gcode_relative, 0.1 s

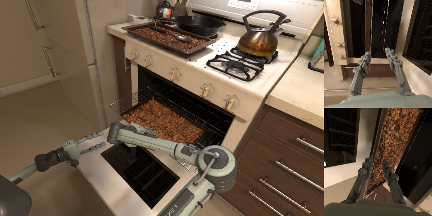R 606 -336 610, 53 -50 -68, 50 -46 73, 30. L 641 -94 542, 60 -80 -10, -30 -11 -95, 46. Camera 78 -314 1220, 77 -9 -63, -5 -100 9

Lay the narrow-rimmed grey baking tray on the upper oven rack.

T1 G91 G1 X9.9 Y-6.1 Z0.1 A0.0 B0.0 C0.0 S29.7
T2 G91 G1 X-6.0 Y5.9 Z-7.4 A-1.0 B3.2 C1.2 S45.7
